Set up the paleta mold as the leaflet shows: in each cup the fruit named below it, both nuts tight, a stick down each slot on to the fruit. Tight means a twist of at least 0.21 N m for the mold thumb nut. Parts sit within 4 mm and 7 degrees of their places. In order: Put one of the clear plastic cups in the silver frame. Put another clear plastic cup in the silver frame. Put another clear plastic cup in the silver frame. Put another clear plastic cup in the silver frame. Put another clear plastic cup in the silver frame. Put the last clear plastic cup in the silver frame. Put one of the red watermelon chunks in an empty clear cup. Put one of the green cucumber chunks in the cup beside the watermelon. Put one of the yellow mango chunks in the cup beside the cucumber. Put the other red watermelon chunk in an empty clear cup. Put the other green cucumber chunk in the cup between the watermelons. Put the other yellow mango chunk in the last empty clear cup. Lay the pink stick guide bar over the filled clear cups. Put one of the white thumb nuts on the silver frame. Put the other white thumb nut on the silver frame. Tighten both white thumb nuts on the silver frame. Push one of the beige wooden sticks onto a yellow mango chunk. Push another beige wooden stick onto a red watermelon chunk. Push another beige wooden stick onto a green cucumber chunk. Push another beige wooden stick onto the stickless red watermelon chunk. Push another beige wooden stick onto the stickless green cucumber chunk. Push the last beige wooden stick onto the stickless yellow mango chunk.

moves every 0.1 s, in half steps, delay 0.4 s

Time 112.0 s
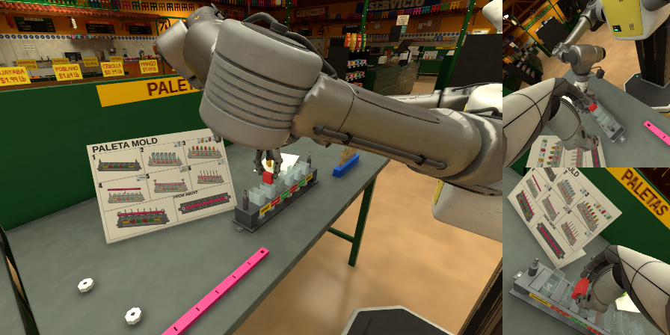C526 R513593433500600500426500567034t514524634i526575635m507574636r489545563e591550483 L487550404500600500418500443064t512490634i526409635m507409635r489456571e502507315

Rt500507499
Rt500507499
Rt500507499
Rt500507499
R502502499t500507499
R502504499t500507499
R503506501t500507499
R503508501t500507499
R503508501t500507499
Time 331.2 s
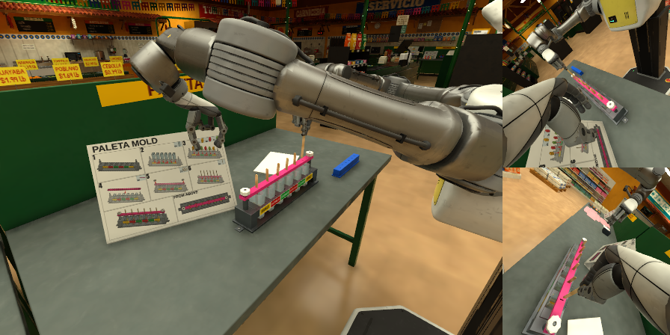C526 R549573476495600495426493433000t517540635i518553635m507548568r489546560e651542521 L469559411500600500414500449041t514478634i525421636m507420635r489457571e500506334

hold
hold
R502500499
hold
hold
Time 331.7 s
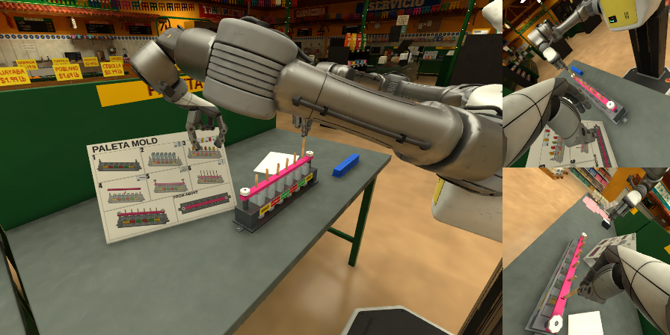C526 R549574474497600502422499438000t517540635i518553635m507548568r489546560e650540520 L469559411500600500414500449041t514478634i525421636m507420635r489457571e500506334

R504500498
R505502497
R506504499
R504504500
R502506499
R502508499
R502508499
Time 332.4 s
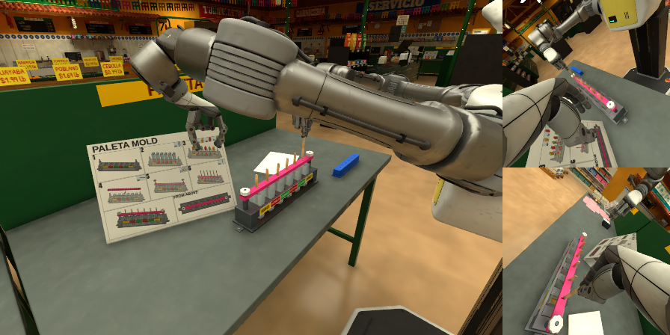C526 R549574474497600502422499438000t517540635i518553635m507548568r489546560e650540520 L469559411500600500414500449041t514478634i525421636m507420635r489457571e500506334

R502504499
Rt503516495i501493498
hold
hold
R503510501t503514495i502489496
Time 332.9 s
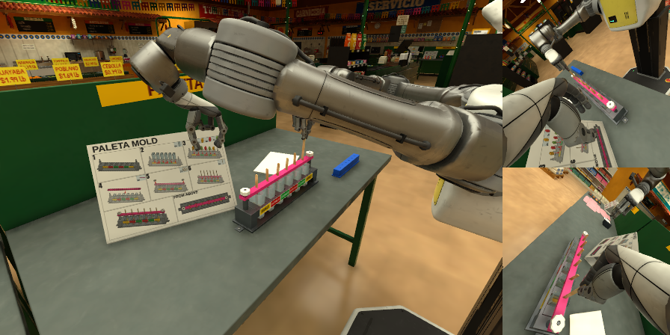C526 R549577474497600502422499438000t517540635i518553635m507548568r489546560e650541520 L469559411500600500414500449041t514478634i525421636m507420635r489457571e500506334

R501522502
R500534500499498498500
R501542502
R501548502e499522498
R502544499
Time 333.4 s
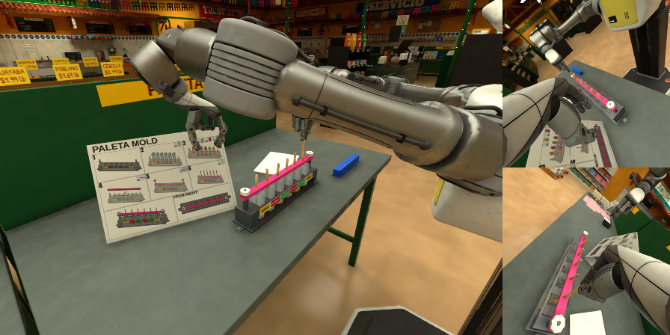C526 R549578474497600502422499438000t517543634i518556636m507548568r489546560e650542520 L469559411500600500414500449041t514478634i525421636m507420635r489457571e500506334

R504532498
R504522500
R502512499
R502508499
R504504498
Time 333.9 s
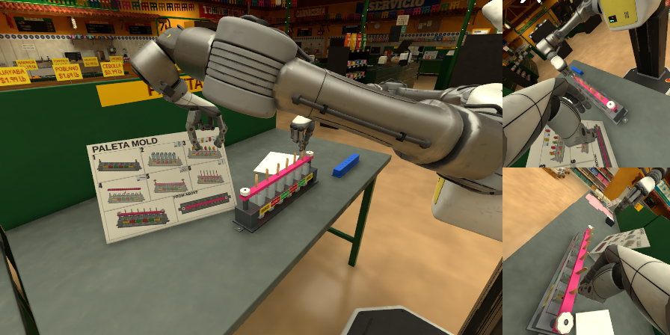C526 R549589475498600502422500437000t517543634i518556636m507548568r489546560e650547520 L469559411500600500414500449041t514478634i525421636m507420635r489457571e500505334

R505502497
R507502496
R507502496
hold
hold
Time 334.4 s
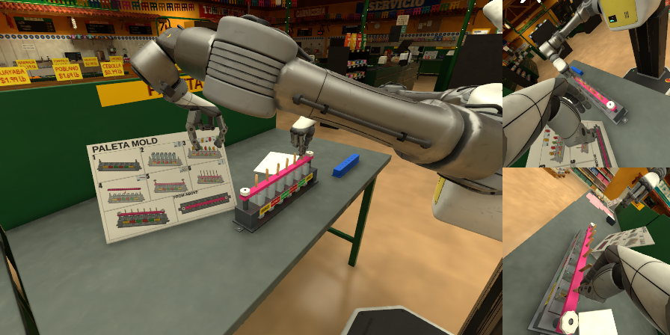C526 R549593474498600502422500437000t517543634i518556636m507548568r489546560e651550520 L469559411500600500414500449041t514478634i525421636m507420635r489457571e500505334

R504500498t502509497i501491497
Rt501503499i501497499
R504498498t500499500i500501500
hold
Rt500499500
Ri500501500
Rt500497500i500503500
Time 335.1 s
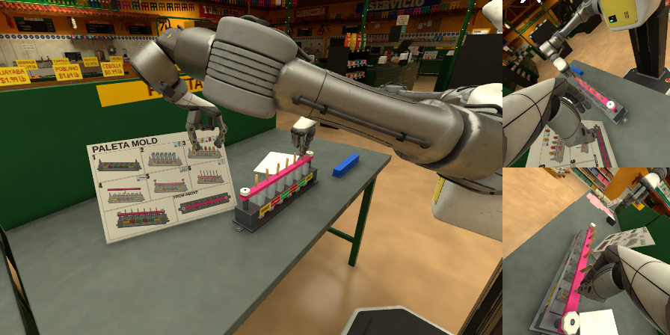C526 R549593474498600502422500437000t517543634i518556636m507548568r489546560e651550520 L469559411500600500414500449041t514478634i525421636m507420635r489457571e500505334

R502494499t499493500i499510500m500499503r500499503
R502484499t498490500i498511500m500497505r500499506
R504472498t498489500i498512500m500499507r500499506
R510462497t499491500i499508500r500499506
R517454494t499496500m500500503r500499505
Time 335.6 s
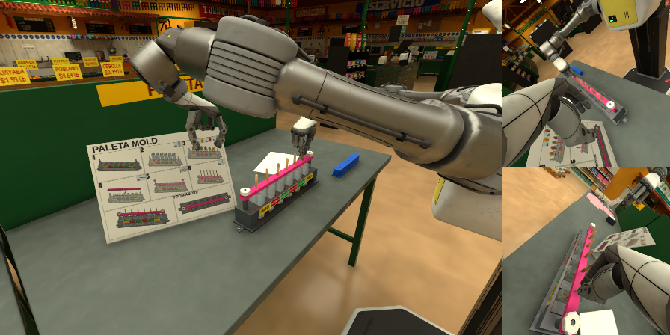C526 R550593474498600502422500437000t517540634i518559636m507548568r489546560e651550520 L469559411500600500414500449041t514478634i525421636m507420635r489457571e500505334

R532452488499498498500m500500502r500498504
R546454481m500500502
R554458479499500498500m500500502
R558462477498500496500m500500502r500500501
R556466478m500500502
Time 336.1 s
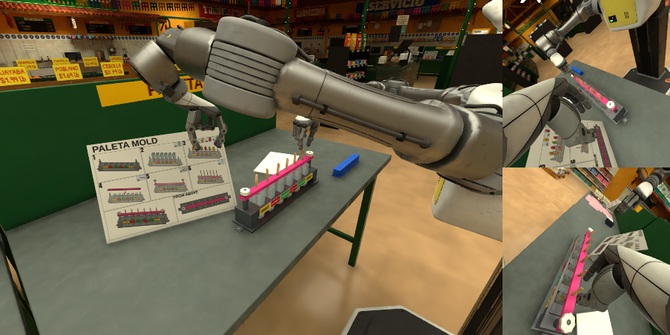C526 R552583473498600502423500437017t515527634i516573636m507546576r489544569e652545520 L469559411500600500414500449041t514478634i525421636m507420635r489457571e500505334

R549470482496500497500m500500502
R537478485m500501502
R526484489
R513492495
hold
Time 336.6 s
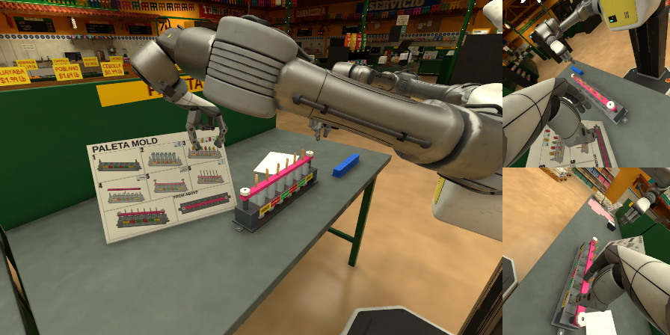C526 R566573467499600501423500436017t515527634i516574636m507546579r489543571e661538522 L469559411500600500414500449041t514478634i525421636m507420635r489457571e500506334

hold
hold
hold
R504498498
hold
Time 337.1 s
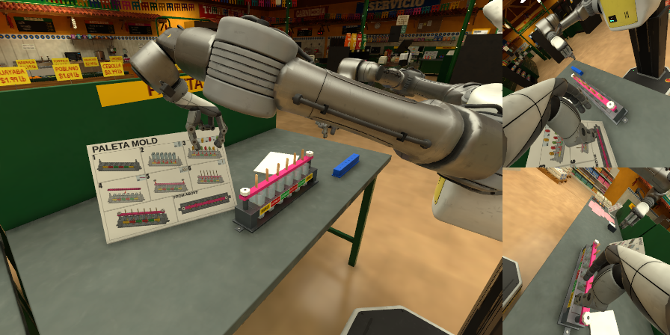C526 R570571466500600500423500436017t515527634i516574636m507547580r489543571e666535522 L469559411500600500414500449041t514478634i525421636m507420635r489457571e500506334

hold
hold
hold
hold
hold
hold
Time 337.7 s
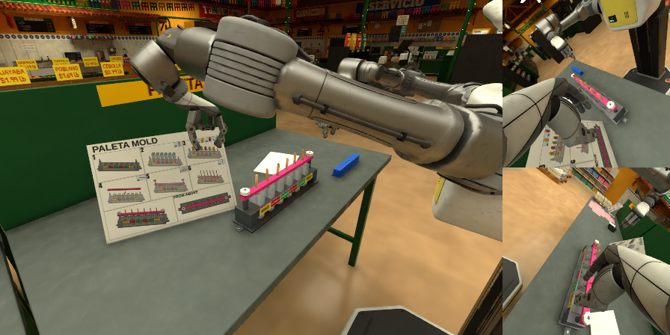C526 R571571465500600500423500436017t515527634i516574636m507547580r489543571e666535522 L469559411500600500414500449041t514478634i525421636m507420635r489457571e500506334

hold
hold
hold
hold
hold
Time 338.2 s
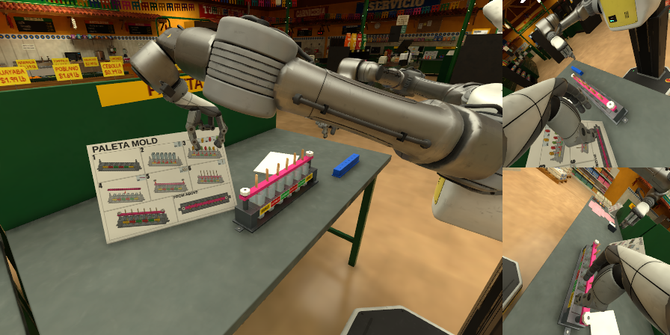C526 R571571465500600500423500436017t515527634i516574636m507547580r489543571e666535522 L469559411500600500414500449041t514478634i525421636m507420635r489457571e500506334

done
